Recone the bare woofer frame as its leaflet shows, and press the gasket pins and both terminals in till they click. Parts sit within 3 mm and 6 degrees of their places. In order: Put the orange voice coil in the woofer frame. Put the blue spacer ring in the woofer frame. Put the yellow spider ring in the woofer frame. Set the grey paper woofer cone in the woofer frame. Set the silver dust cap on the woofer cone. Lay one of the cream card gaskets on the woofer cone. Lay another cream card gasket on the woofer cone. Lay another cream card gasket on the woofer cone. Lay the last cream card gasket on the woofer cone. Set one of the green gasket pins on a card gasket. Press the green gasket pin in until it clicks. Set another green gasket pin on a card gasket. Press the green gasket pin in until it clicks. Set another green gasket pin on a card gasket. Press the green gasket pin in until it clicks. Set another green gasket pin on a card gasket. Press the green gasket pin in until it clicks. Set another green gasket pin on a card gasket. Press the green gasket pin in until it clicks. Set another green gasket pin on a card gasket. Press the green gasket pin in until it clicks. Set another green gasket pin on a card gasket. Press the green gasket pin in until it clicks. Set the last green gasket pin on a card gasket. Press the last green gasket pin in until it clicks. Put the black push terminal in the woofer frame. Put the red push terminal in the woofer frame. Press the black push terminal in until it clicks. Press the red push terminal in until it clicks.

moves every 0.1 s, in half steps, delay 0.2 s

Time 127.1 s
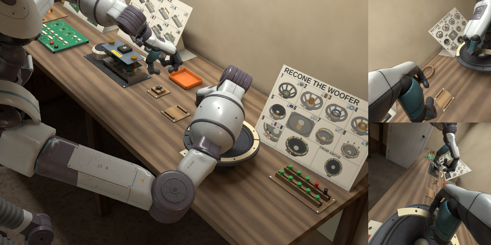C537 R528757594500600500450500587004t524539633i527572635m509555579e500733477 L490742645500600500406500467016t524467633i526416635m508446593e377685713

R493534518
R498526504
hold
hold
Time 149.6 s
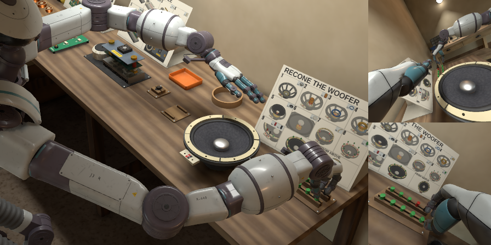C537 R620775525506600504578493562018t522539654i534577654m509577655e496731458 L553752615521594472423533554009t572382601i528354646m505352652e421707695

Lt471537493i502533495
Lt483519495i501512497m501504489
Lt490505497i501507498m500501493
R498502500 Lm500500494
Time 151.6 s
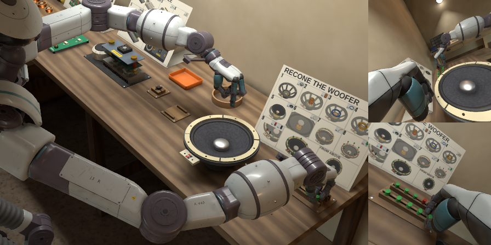C537 R618783527506600504578493562010t522544654i534575655m509574656e494736458 L553752615521594472423533554000t529445600i526440654m508445593e421707695

Ri500494500
Rt500502499i499498499m500498499
Rt500507498i499496498m500497499
Rt500510497i499495497m500496498
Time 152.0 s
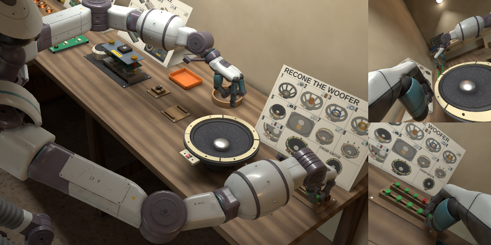C537 R618783527506600504578493562007t522545653i534571656m509575655e494736458 L553752615521594472423533554000t529445600i526440654m508445593e421707695

R500496500t500509498m500495499
R500480500i499494498m500495498
R500460500e506478494
R500440500i499498500e508468492
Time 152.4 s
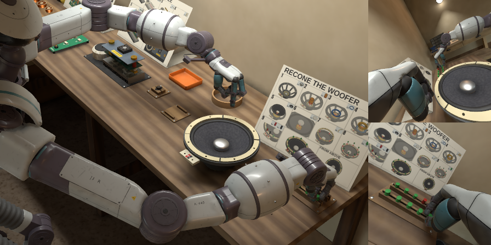C537 R618783527506600504578493562004t522548653i534571655m509574654e494736458 L553752615521594472423533554000t529445600i526440654m508445593e421707695

R498426500i499499500
R498408500
R494398502
R483404513500496500500
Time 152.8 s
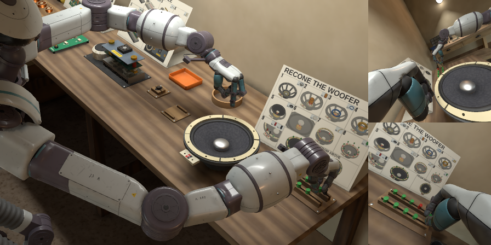C537 R618772527506600504578493562002t522548653i533568654m509574654e495730457 L553752615521594472423533554000t529445600i526440654m508445593e421707695

R465422526500492500500
R444450543500486502500e497484482
R427472554500480502500
R414488563500476502500
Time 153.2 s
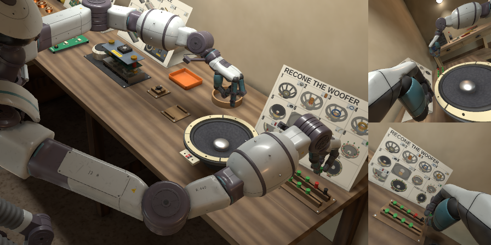C537 R614753530506600505576492564002t522548653i533568654m509574654e496724455 L553752615521594472423533554000t529445600i526440654m508445593e421707695

R406498570500474502500
R402502574500474502500
R402502574500474502500
R404500572502474502500e496510496
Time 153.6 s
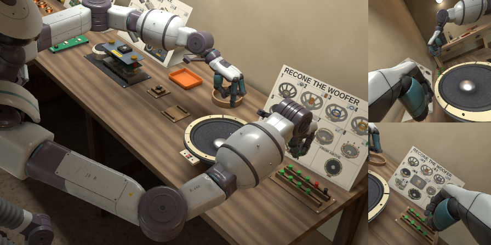C537 R597748543505600505565493576002t522548653i533568654m509574654e494725450 L553752615521594472423533554000t529445600i526440654m508445593e421707695

R408504570502476502500
R425518555500480502500
R446532539500486504500
R473538522500492504500
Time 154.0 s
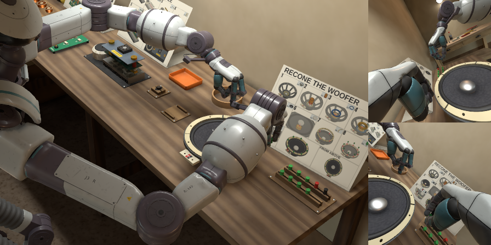C537 R577748559505600506550492586002t522548653i533568654m509574654e493728449 L553752615521594472423533554000t529445600i526440654m508445593e421707695

R490536509
R498520502
R500506500
hold
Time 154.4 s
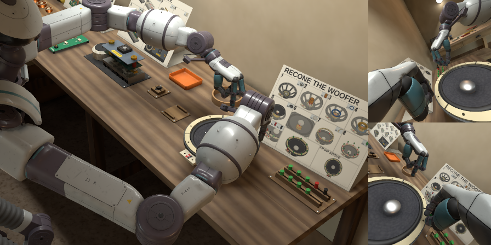C537 R569755564503600506544494589002t522548653i533568654m509574654e492732450 L553752615521594472423533554000t529445600i526440654m508445593e421707695

hold
hold
R496502502504500500500
R494504504506500500500
R494508502
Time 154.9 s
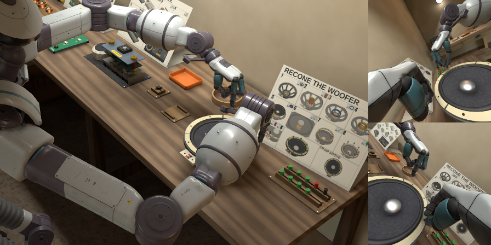C537 R569756564503600506544493589002t522548653i533568654m509574654e492732450 L553752615521594472423533554000t529445600i526440654m508445593e421707695

R496510502502500500500
R498512502
R500514500
R500512500
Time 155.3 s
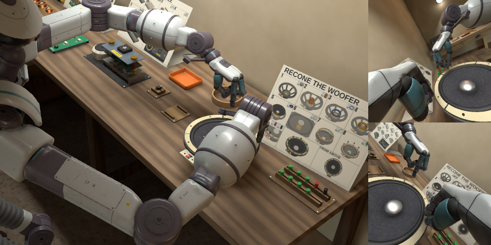C537 R568758565503600509544491589002t522548653i533568654m509574654e491734449 L553752615521594472423533554000t529445600i526440654m508445593e421707695

R500512500
R500516500
R500518500
R500518500
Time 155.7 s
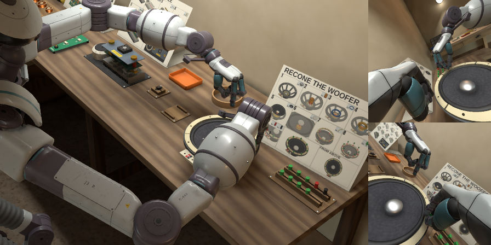C537 R568759565503600509544490589002t522548653i533568654m509574654e491735449 L553752615521594472423533554000t529445600i526440654m508445593e421707695

Rt499508497i500500499m499495498
hold
hold
hold
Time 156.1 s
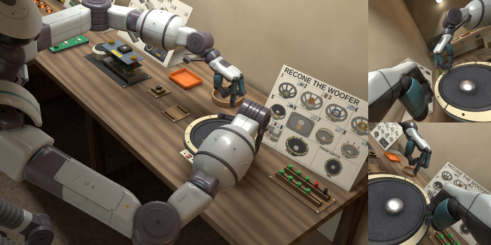C537 R568761565503600509544490589002t522549653i533568654m509574654e491736449 L553752615521594472423533554000t529445600i526440654m508445593e421707695

R500504500
R500500500
R500496500
R500496502t499505498i500499500
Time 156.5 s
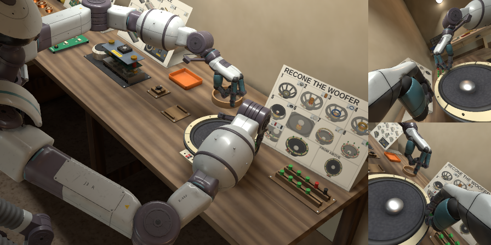C537 R568761565503600509544490589002t522549652i533568654m508574654e491736449 L553752615521594472423533554000t529445600i526440654m508445593e421707695

R498496502t499503499m500495499
hold
R498496498t499505498
Rt499507498m500495498 L500500500
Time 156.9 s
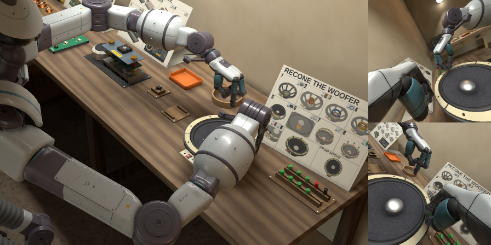C537 R568761565503600509544491589002t521548652i533568654m508574654e491736449 L554752615521594472423533554000t529445600i526440654m508445593e421707695

R500498498t500508498
Ri500499500m500494497
R500500500t500506498m500495497
R500504500t499504498i500500501
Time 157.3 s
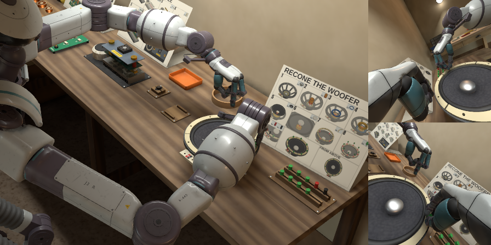C537 R568760565503600509544491589002t521549653i533568654m509574655e491735449 L554752615521594472423533554000t529445600i526440654m508445593e421707695

R500510500m500495498
R500512500
R500514500t499505498i500499499
R500514500t499506498
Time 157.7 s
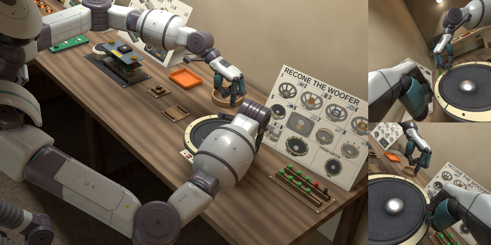C537 R568761565503600509544490589002t521548652i534569655m509574654e491736449 L553752615521594472423533554000t529445600i526440654m508445593e421707695

Rt499507498i500498499m500494498
Rm500495498
Rm499494498
R500500500m499495498
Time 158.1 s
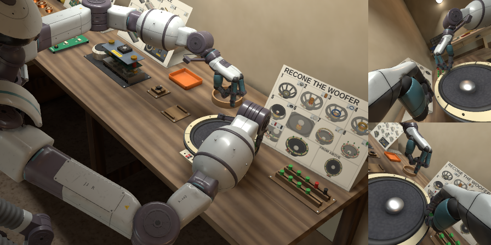C537 R568762565503600509544490589001t521549652i534568654m509574654e490736449 L553752615521594472423533554000t529445600i526440654m508445593e421707695

hold
hold
hold
R500502500
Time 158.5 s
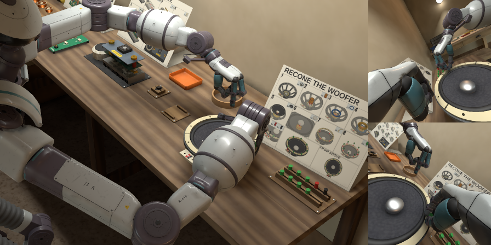C537 R568762565503600509544490589001t521549652i534568654m508574654e490736449 L553752615521594472423533554000t529445600i526440654m508445593e421707695

Rt500504499i500499500m500496499
R500506502t500501500i500499500m500499500
Rt500499500i500501500m500501500
hold
R500506500t500499500i500502500m500501500
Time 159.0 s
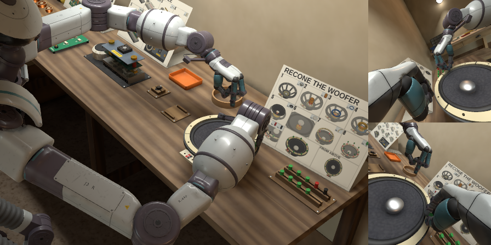C537 R568762565503600509544490589002t521549652i534567654m508574654e490736449 L553752615521594472423533554000t529445600i526440654m508445593e421707695

Rt500498500i500502500m500501500
R500506500t500495500i500505500m500504500
Rt500491501i500507500m500506500
Rt500489501i500506500m501506500
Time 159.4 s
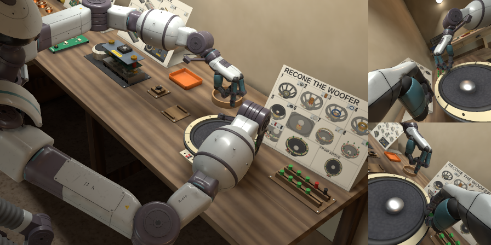C537 R568762565503600509544490589004t521548652i534570654m508576654e490736449 L553752615521594472423533554000t529445600i526440654m508445593e421707695

Rt500487502i500504500m501502500
Rt500488502m501499500
Rt501489502m500497500
R500500498t501490502m500497500
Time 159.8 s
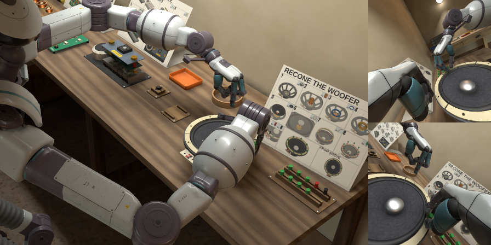C537 R568762566503600509544490589017t521542652i534576654m509581654e490736449 L553752615521594472423533554000t529445600i526440654m508445593e421707695

R500484498t500491502m500497500
R500468498t500493502
R502454500t500502500
R508454496500502500500t500506499 L502500494
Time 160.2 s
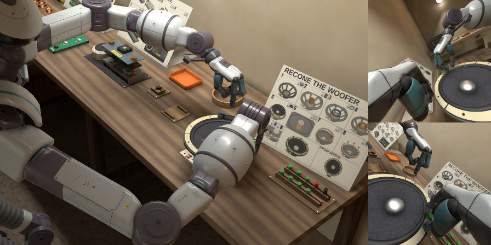C537 R568760565503600509544491589025t522532654i534577654m509578654e491735449 L554752615521594472423533554000t529445600i526440654m508445593e421707695

R525466482500508500500t500507499 L507500478
R548482467498514500500 L515502453
R575496449498520500500 L526502424e546486467
R592500436498524500500 L532502406e560480456
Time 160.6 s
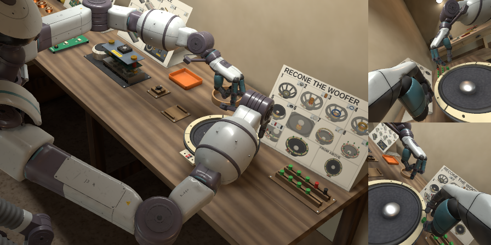C537 R570752564503600509547491588020t522536653i534577654m509577654e492732450 L554752613521594472423533554000t529445600i526440654m508445593e423707694

R600502430500528500500 L536500394e565480448
R600502432498530498500 L535500390e567482442
R598500434498530498500 L535498390e568482436
R590508438498528498500 L534500396e562484436
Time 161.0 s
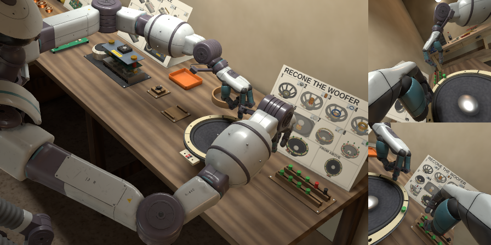C537 R590751549504600507563492577018t522538653i534577654m509577654e494728451 L561753592520594472423533554000t529445600i526440654m508445593e437703682

R575526449498524498500 L531500408e556488439
R556544463498518498500 L524502426e541492451
R535562478 L514512459
R519576489 L505518484
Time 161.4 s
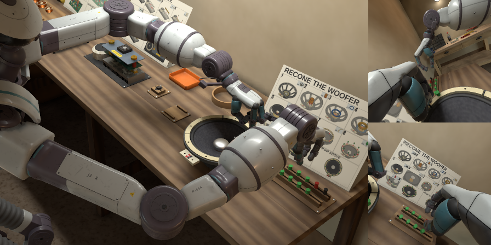C537 R606754538504600506575493566018t522538653i534577654m509577654e496726454 L567753573520594472423533554000t529445600i526440654m508445593e447700672

R508586498e490530501 L502514498
R502584502 L500512500
R498572500 L500512500
R498558500 L500516498
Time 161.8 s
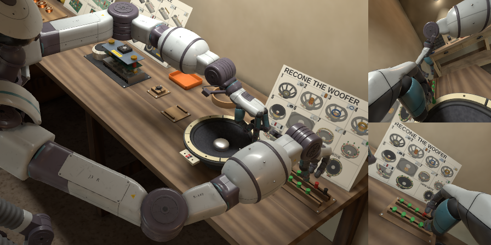C537 R612771535505600505577493563018t522538653i534577654m509577654e494733456 L569755567521594472423533554000t529445600i526440654m508445593e450701668

R500542500 L500514500
R500530500 L500518500
R500516500 L500522502
R502508500 L500526502
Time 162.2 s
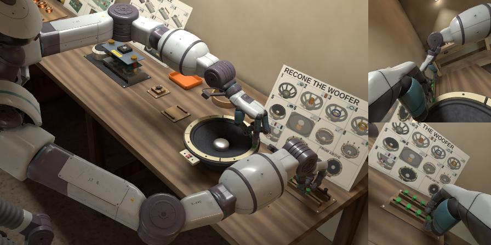C537 R611782535505600505577493563018t522538653i534577654m509577654e493737457 L569757567521594472423534554000t529445600i526440654m508445593e450703667

L502524504502500502500i500502499
hold
Li501503499
hold
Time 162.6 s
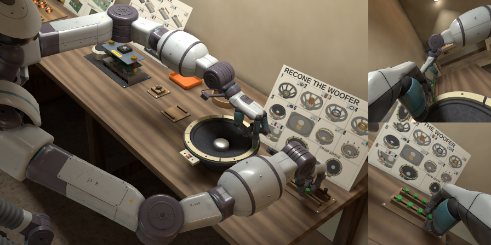C537 R611783534506600505577493563018t522538653i534577654m509577654e493738457 L569758566522593472423534554000t529445600i526439654m508445593e450703667

Li500499500
Li500501500
R504504502 Li499501500
R506504502 Li499501500
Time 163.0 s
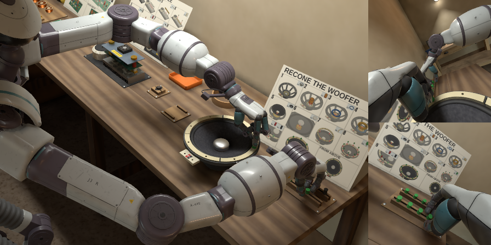C537 R611783535506600505577493563018t522538653i534577654m509577654e493738457 L569758566521594472423534554000t529445600i526438654m508445593e450703667

Li501506498
Li501506498
Li501507498
hold
